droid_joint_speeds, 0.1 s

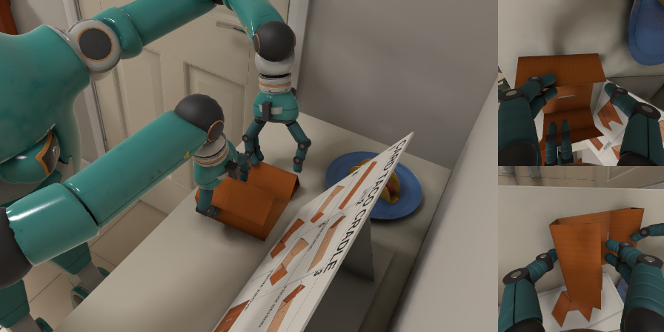R joints 116 17 -67 77 96 -78 -10, 434 210 65, -4 34 -94, -8 94 34, 68, tips 0 -41 145, 12 44 146, -12 44 146. L joints 66 103 -36 117 -77 73 44, 459 343 68, 24 -17 -96, 97 13 22, 72, tips 0 45 146, 12 -45 146, -12 -44 146. Torso joints 417. Base. Camera 796 -266 686, -41 61 -68, 81 59 5

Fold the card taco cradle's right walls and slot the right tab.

[0.09, -0.27, 0.04, -0.42, 0.02, -0.05, -0.49, 0.49, 0.000, 0.000, 0.000, 0.000, 0.000, 0.000, 0.000, 0.000, 0.000, 0.00, 0.00, 0.00, 0.00, 0.00, 0.00, -0.01, 0.41, 0.000, 0.000, 0.000, 0.000, 0.000, 0.000, 0.000, 0.000, 0.000, 0.000, 0.000, 0.000, 0.00]
